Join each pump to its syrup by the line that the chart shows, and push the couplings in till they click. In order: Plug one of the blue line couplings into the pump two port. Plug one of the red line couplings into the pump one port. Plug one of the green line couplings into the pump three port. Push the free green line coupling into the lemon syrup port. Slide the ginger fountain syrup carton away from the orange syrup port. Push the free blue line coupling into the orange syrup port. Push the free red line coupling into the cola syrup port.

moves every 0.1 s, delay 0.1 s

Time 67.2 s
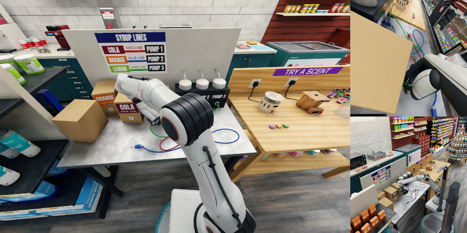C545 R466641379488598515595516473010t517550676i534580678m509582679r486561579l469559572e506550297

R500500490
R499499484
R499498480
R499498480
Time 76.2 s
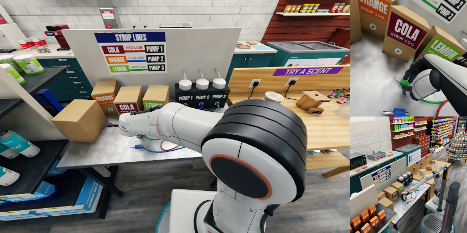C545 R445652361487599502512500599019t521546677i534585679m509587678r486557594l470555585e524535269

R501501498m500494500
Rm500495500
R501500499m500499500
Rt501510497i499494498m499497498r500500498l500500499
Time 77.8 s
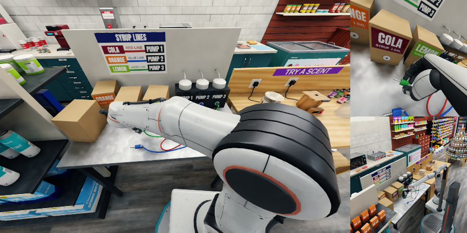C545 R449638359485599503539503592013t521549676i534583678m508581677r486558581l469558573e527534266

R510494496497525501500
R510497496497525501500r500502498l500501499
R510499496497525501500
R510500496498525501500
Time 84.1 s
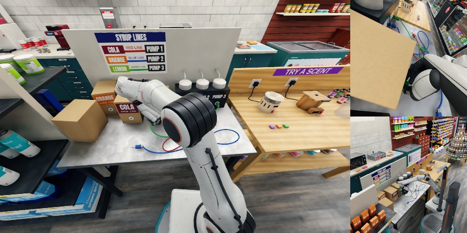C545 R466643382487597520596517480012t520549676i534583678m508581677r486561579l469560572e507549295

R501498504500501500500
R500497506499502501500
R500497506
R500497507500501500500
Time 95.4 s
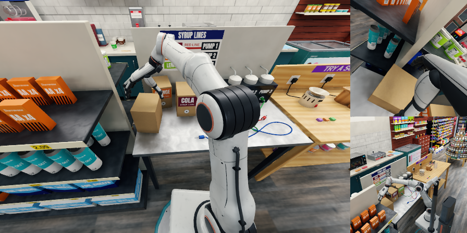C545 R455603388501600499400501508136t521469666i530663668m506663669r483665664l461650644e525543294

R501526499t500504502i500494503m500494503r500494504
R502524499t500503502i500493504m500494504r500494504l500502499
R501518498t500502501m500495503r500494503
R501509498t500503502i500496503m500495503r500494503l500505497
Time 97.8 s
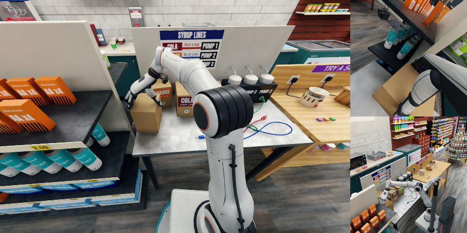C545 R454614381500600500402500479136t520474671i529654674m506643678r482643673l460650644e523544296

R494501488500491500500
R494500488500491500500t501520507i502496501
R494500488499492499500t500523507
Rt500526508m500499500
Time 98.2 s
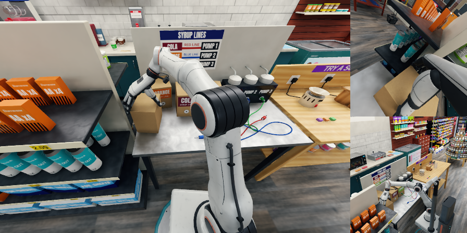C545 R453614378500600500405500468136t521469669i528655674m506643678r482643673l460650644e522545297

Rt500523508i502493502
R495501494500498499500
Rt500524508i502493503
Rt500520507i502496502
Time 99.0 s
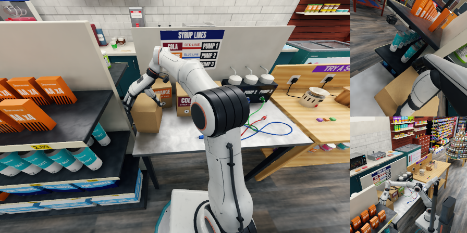C545 R454614378501600499404500471136t522470670i528653674m506643678r482643673l460650644e523545298

R502495502501511500500t500494497i500503498m500503500r500503500l500503498
R503492503501511500500t500496497i500506496m500508498r500508498l500505496
R503488504501510500500t500499497i501511493m500517492r500512494l500509493
R503484504501509500500t500503499i502508495r500511494l500507495
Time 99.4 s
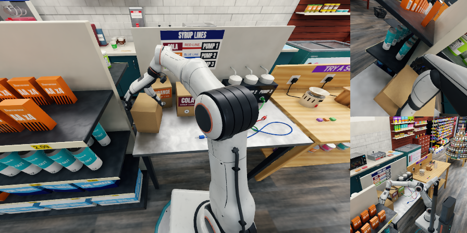C545 R454611380501600498401501488136t522465667i528659670m506650677r482650672l460655640e524543294

R503481504501508500500t499505501i502503498r500510494l500503498
R504479505500507500500t501504502i501498502l500499501
R508478508500505501500t500503501i500497503
R511481510501504501500
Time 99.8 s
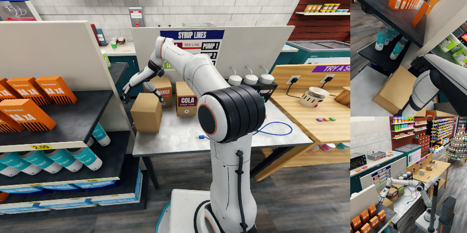C545 R455603382501600498400501499136t522469667i530664667m506662670r482662665l460660637e526542292

R512487510501503500500
R511492507500502500500
R507497504
hold
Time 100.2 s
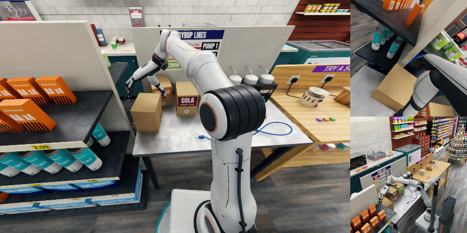C545 R460598387500600499400500504136t521471667i530662669m506662670r482663665l460659637e527542293

R501499499
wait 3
Rt500501501i501499501
Rt500503503i501496503m500498501r500488503l500498502
R501499498500501500500t501508506i503492506m501494504r500446501l501474512
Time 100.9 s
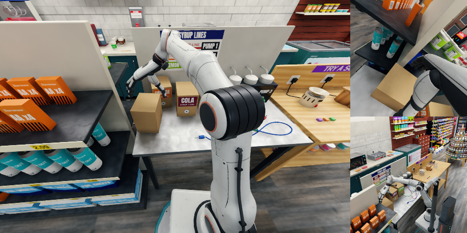C545 R460598387500600499400500504136t521471667i530662669m506662670r482663665l460659637e527543294

Rt500511506i503486507m502490506r502409470l507420505
Rt500511505i502490505m503489506r504416438l510403465
Ri501495502r503456438l508434439
Rr502489462l502480451
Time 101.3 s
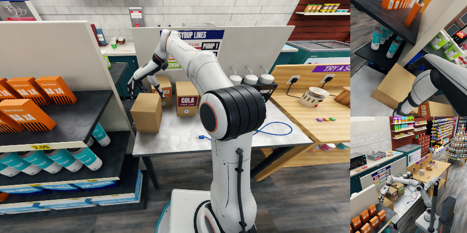C545 R460598387501600499400501505136t521482674i533647678m508653676r484568634l467575638e527542293

Rl501499477
Rr500500494
R502498500500500501500t500510501i500495501m500494500l501500496
R504498503500500503500t500515501i500489501m500488500
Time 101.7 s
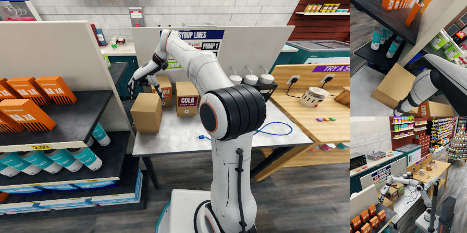C545 R460598387501600499400501504136t522485675i534649677m509649678r486557595l470555587e527542293

R506499505500500505500t500514500i500487500m500487500
R506499505500500506500t500512500i500489500m500487500
R506499505501500506500t499506500i500489500m500487500
R507499505501501506500t500506500i500498500m500498500l500500499
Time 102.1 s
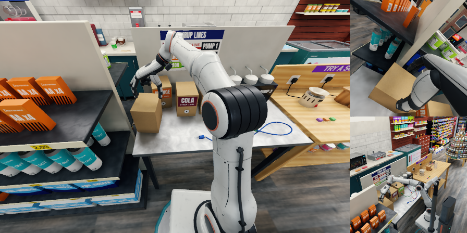C545 R461598389494600499400494504110t522502676i533634678m509634678r486557594l470555585e528543294

R507499504500501506500t500520500i500492501m500494500r500501497l500501497
R506498505500500506500t500502500i500497500m500497500r500501500l500500499
R506499505500500506500t500510500i500493500m500492500r500500499l501500499
R506499505501501506500t500492500i500500499m500499500r500500501l501500501
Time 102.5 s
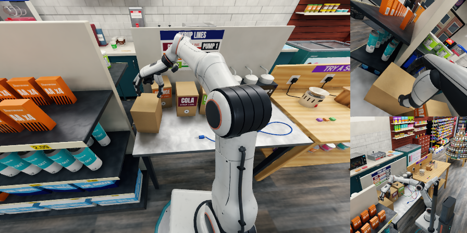C545 R463598392485599499401485505087t522517677i533625679m509625678r486557592l469556583e530543295

R506499504501501506500t500494500m500501500r500500501
R506499504500500506500l500500501
R507500505500500506500
R506499505500501506500
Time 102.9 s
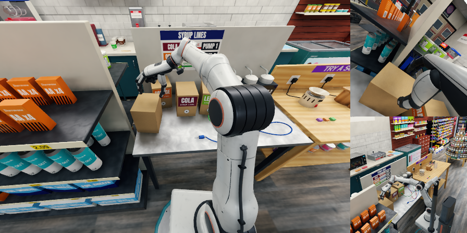C545 R465598394476597500403476506094t521509677i533625678m509624678r486557594l470556584e532543296

R506498505500501506500
R506499505501500506500
R506499505501500506500
R506499505500501506500
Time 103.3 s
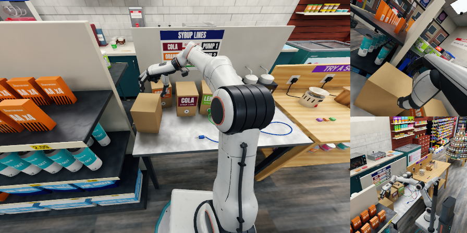C545 R466598397467594501406467506095t521509677i533625678m509625678r486557594l470555585e534543297

R505500504500501506500
R506500505501500506500
R506499505501500506500
R506499505500500506500
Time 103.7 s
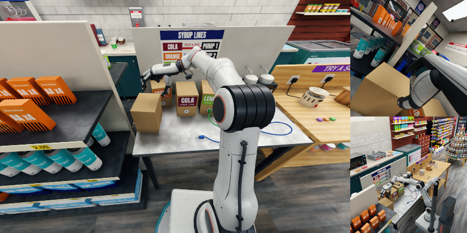C545 R468598400458591502409458507095t521509677i533625678m509625678r486557594l470555585e536544299

R505501505500500506500
R505505505501501506500
R503511503500501505500
R500517501500500503500
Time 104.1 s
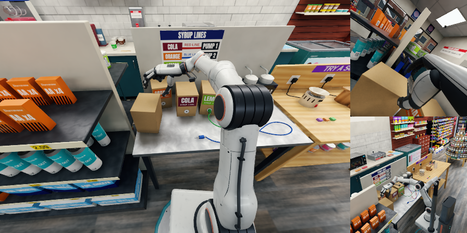C545 R470599403450587502414450507095t521509677i533625678m509625678r486557594l470555585e537546301

R498521500
R498520499
R496514498
R493505498
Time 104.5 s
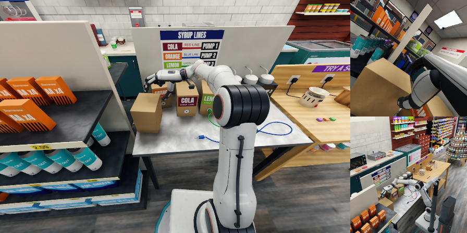C545 R469607403448585502415448507095t521509677i533625678m509625678r486557594l470555585e537547304

R492500498
R491499498
R490499498
R490498498
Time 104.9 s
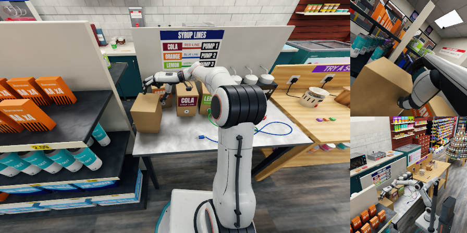C545 R465609403448586502415448507096t521508677i533625678m509625678r486557594l470555585e536547304

R490499498
R488500498t501507500
R486501498500500502500t501510501
R484501497t501513501
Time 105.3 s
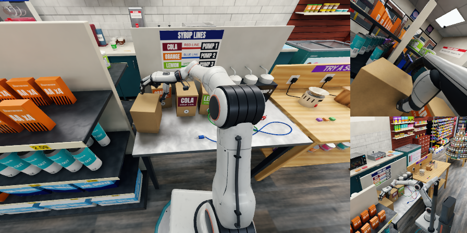C545 R462608403450586502414450507104t520499676i533625678m509625678r486557594l470555585e534547304

R485501497t502516501
R488502497t503520501
Rt504522501
Rt505524501
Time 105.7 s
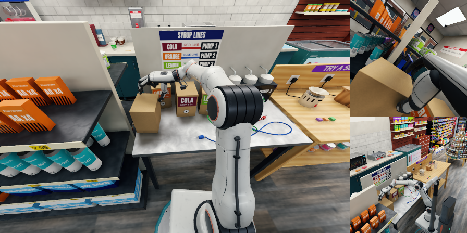C545 R459608403451587503413451507107t518497676i533625678m509625678r486557594l470555585e533547303

Rt506525500
Rt507526500
Rt508527500
Rt509526500
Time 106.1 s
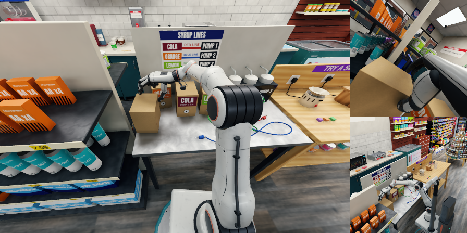C545 R459609403451587503413450507101t517502676i533625678m509625678r486557594l470555585e533547303

Rt510526500
hold
Rt511525500
Rt511524500
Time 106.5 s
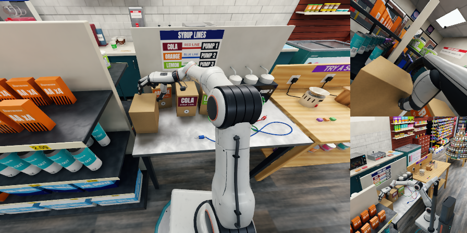C545 R459609403449586503414449506096t518507676i533625678m509625678r486557594l470555585e533547304

Rt512523500
Rt512522500
R495497496
Rt512519499
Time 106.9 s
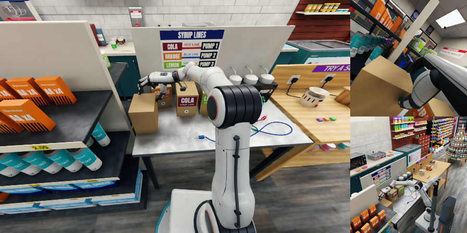C545 R459609403449586503414449506092t520511677i533625678m509625678r486557594l470555585e533547304

Rt511518499
Rt511516499
Rt510515499
R494497496t510514500
R492497496t510513500
R491498496t510513500
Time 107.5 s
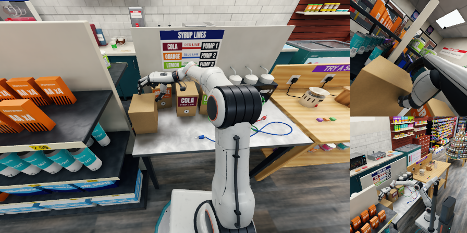C545 R458609403449586503414449506091t522512677i533625678m509625678r486557594l470555585e533547304

R491499496
R491499495t509515500
R490499495t509515500
R489500496
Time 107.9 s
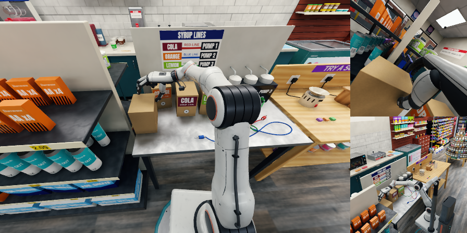C545 R457609403449586503414449506096t522508677i533625678m509625678r486557594l470555585e532548304

R489500496
R490500495t510518500
R490500495
R489500495
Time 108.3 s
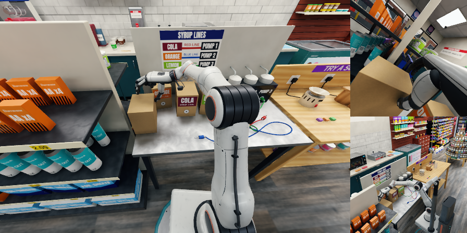C545 R455609403450586503414450506097t521507676i533625678m509625678r486557594l470555585e532548304

R490500495t510518500
R491500495t510519500
hold
hold
